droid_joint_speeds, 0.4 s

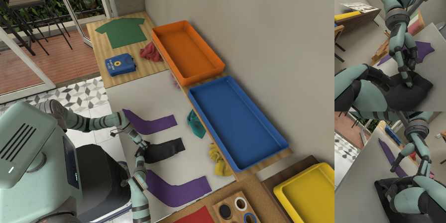R joints 41 51 -55 131 59 -59 28, 359 -41 795, 6 17 -98, 38 91 18, 0, tips 28 65 79, 24 92 102, 5 34 54. L joints 15 15 -18 130 70 -92 8, 386 43 821, 10 -29 -95, -50 82 -30, 49, tips 13 -9 105, 18 -69 105, 4 -70 105. Torso joints 194. Base. Camera 403 -276 1696, 21 46 -86, 91 -40 1

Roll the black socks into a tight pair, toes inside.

[0.00, 0.00, 0.00, 0.00, 0.00, 0.00, 0.00, 1.00, 0.000, 0.000, 0.000, 0.000, 0.000, 0.000, 0.000, 0.000, 0.000, -0.09, -0.06, 0.01, -0.07, -0.06, 0.09, -0.20, 0.47, 0.000, -0.002, 0.000, 0.000, 0.003, 0.000, 0.000, 0.008, 0.000, 0.001, 0.000, 0.000, 0.000]
